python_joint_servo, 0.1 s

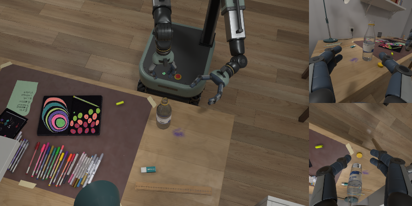R joints -20 89 180 0 -82 -100, 642 41 141, 11 4 -99, -49 87 -2, 45, tips 0 -31 146, 12 31 147, -12 31 147. L joints 24 60 107 109 -60 -35, 675 228 127, 85 -52 0, -52 -85 0, 90, tips 0 54 146, 12 -52 147, -12 -53 147. Torso joints 635. Camera 1414 217 1293, -47 -13 -87, -28 96 1
right.servo_j([-0.342, 1.553, 0.180, -0.001, -1.437, -1.743])
right.gripper.move(0.045)
right.move_thumb(0.000, -0.031, 0.146)
right.move_index(0.012, 0.031, 0.147)
right.move_middle(-0.012, 0.031, 0.147)
left.servo_j([0.417, 1.041, 0.107, 1.907, -1.054, -0.618])
left.gripper.move(0.090)
left.move_thumb(0.000, 0.054, 0.146)
left.move_index(0.012, -0.052, 0.147)
left.move_middle(-0.012, -0.053, 0.147)
torso.move(0.635)

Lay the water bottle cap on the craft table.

right.servo_j([-0.341, 1.558, 0.177, -0.001, -1.445, -1.744])
right.gripper.move(0.046)
right.move_thumb(0.000, -0.032, 0.146)
right.move_middle(-0.012, 0.032, 0.147)
left.move_index(0.012, -0.053, 0.147)
